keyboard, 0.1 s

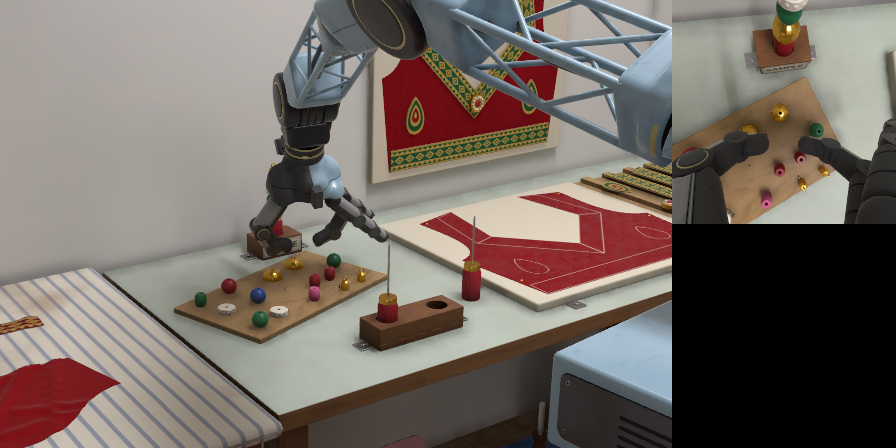R -51 638 1681, -3 95 31, 93 -9 36, 34, tips 0 -30 158, 30 125 157, 0 27 160, -30 125 157. Camera 696, 0 34 94, 100 0 0

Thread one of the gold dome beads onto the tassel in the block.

> a6 f4 w10
